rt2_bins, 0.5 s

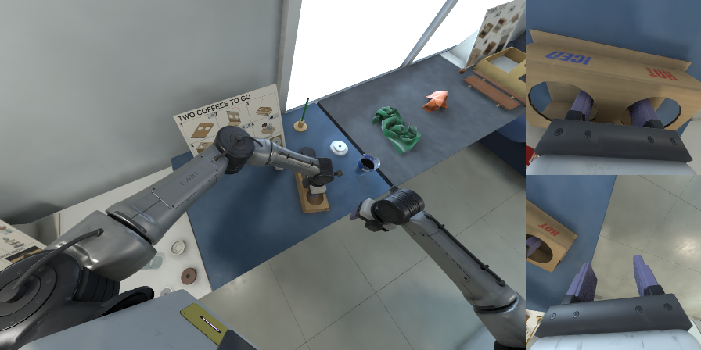R 498 -204 912, 0 2 -100, -1 -100 -2, 59. L 561 -7 810, 1 -2 -100, -79 -61 0, 55. Base. Camera 213 31 1524, 38 22 -90, 51 -86 0

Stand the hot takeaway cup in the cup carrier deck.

0 128 128 128 126 127 127 0 128 128 128 128 128 128 93 128 128 128
